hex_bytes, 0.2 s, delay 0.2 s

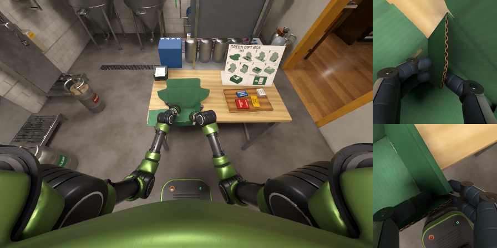R 88 732 443, 23 91 36, 91 -7 -40, 20, tips 0 -13 139, 12 26 146, -12 22 144. L -91 758 545, -12 81 57, 76 -30 58, 0, tips 0 2 143, 12 -13 144, -12 -13 143. Base. Camera 782, 0 87 50, 100 0 0

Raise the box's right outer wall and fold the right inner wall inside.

89F7BF854899820687D9E8008008008007E8801800800800800800800800800800FFF800800800800800800800800800800800800
